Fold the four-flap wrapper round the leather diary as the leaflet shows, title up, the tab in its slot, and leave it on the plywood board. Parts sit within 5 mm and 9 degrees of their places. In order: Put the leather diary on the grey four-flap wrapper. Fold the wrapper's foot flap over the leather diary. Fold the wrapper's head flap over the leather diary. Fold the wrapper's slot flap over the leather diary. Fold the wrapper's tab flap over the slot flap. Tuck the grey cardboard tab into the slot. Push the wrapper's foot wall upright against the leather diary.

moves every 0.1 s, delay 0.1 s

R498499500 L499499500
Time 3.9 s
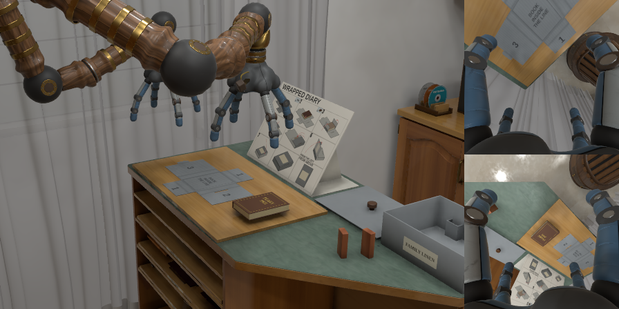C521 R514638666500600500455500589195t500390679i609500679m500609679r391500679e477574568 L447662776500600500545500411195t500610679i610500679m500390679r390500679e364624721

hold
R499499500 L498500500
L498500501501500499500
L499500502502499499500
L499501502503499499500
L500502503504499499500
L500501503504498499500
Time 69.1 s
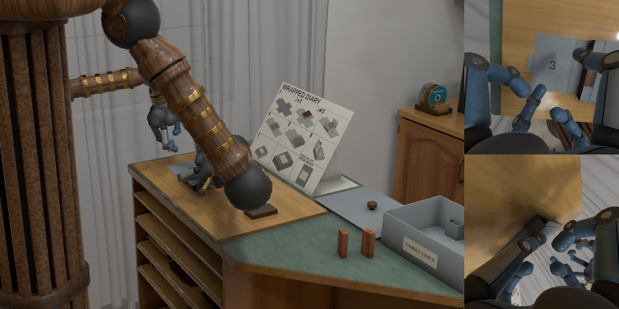C521 R476709753462561570471421553014t500500679i534500632m500534632r465500632e509651600 L454700798524596517596479483071t500584678i534500632m497494677r465500632e337639756

L511486479516500509500e521483515
L504491492e511483515
L491498515498500499500e492491508
L482508530489500494500
R499501500 L480519533485500492500
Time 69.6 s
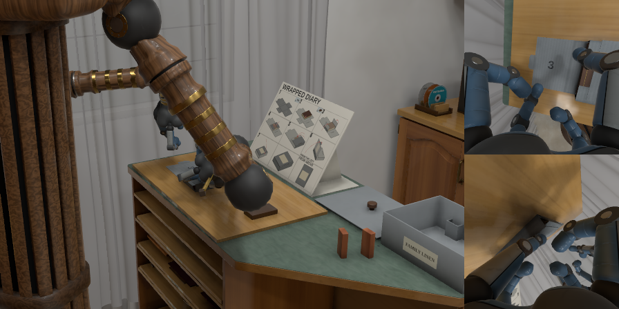C521 R476709753462561570471421553014t500500679i534500632m500534632r465500632e509651601 L456694795515593535598492480074t500584678i534500632m500491679r465500632e341633761

L483527527484500491500
L489530519483500490500
R500501499 L493530510484500490500
L497529503484500491500
L499522499488500493500
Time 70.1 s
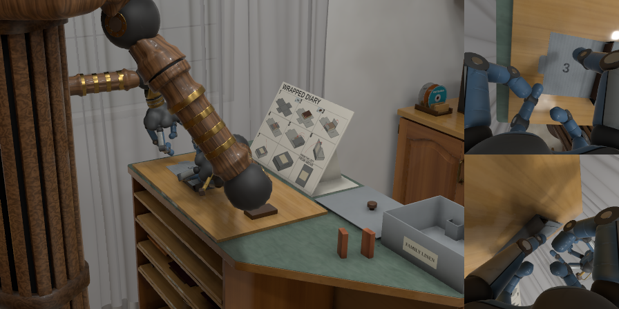C521 R476709753462561570471421554015t500499679i534500632m500534632r465500632e509651600 L449708807530595506595471486074t500584678i534500632m500491679r465500632e334636758

Rt500491504 L500509499495500496500
L499501499499500498500
Rt500492504
hold
L499498500
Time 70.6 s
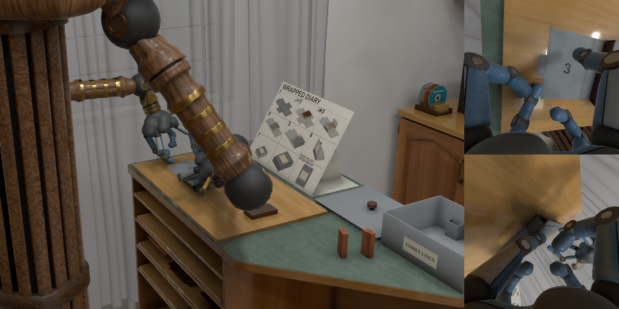C521 R476709753462561570471421554016t500499679i534500632m500534632r465500632e509651600 L449714806536593496592464489074t500584678i534500632m500491679r465500632e334638757

R500503499 L498495502
Rt500493504
R500503500 L499502500
L500506498
Rt500490504 L500504497
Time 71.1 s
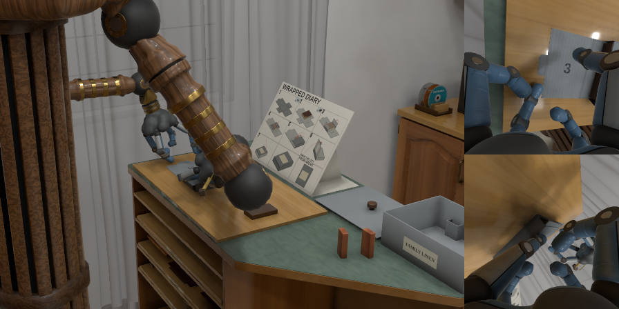C521 R476709753462561570471421554014t500500679i534500632m500534632r465500632e509651601 L449714807536593496592463489074t500584678i534500632m500491679r465500632e334638757

R500502499t500491504 L500502497
Rt500490505 L501500497
Rt500491504 L501499496
L502500494
Rt500490505 L501499495
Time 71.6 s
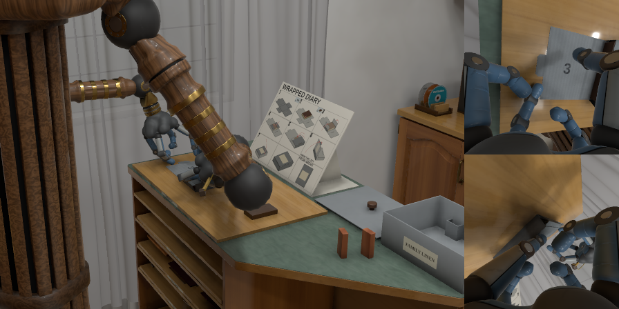C521 R476709753462561570471421554014t500501679i534500632m500534632r465500632e509651601 L450715806536593496592464489074t500584678i534500632m500491679r465500632e334638756

L501498497m499499500
L501496498m497500499
L500494498m495501498
Rt500489505 L500492498m493503497
R499502499 L501489497m492504497
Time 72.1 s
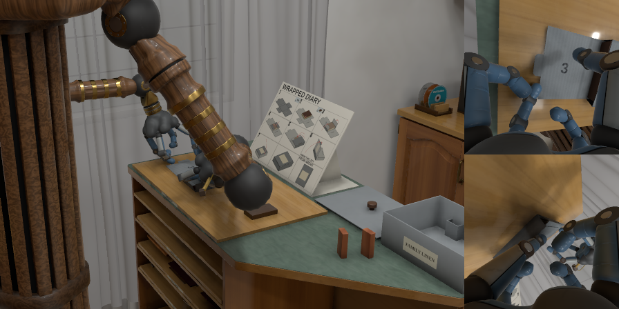C521 R476709753462561570471421554014t500500679i534500632m500534632r465500632e509651601 L450713805536593496593464489076t500584678i534500632m502489679r465500632e334638756

Rt500488505 L502485494502500502500m490506498e502498502
Rt500489505 L504480489507500504500m490507498e502498502
L507478485511500506500e504496504
L509478482514501508500m490507498
L510480479515501509500m490507497
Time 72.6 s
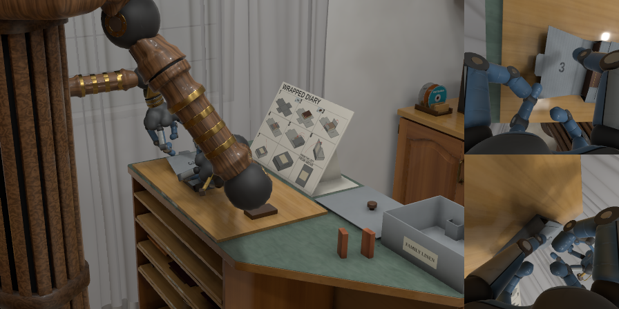C521 R476709753463561570471421554015t500500679i534500632m500534632r465500632e509651600 L451704802531595506594470486075t500584678i534500632m501490680r465500632e333637758

L511481478515500509500m493505497
L513484477515500509500m493501498
L513488477516500509500m494496500
L505493490m494494501e514483513
L493499514498500499500m494495500e492483514
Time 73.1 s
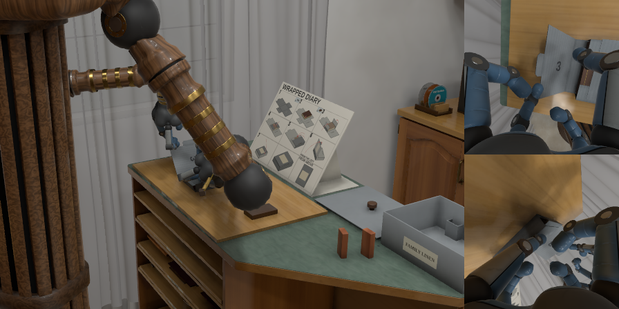C521 R476709753463561570471421553015t500500679i534500632m500534632r465500632e509651601 L456694793515593535598492480074t500584678i534500632m500490679r465500632e342633761

L483509530489500494500
R499501500t500490505 L480519533485500492500m501501500
R499500500 L482526528484500491500m505503500
L488529519484500490500m505504500
L494529510484500490500
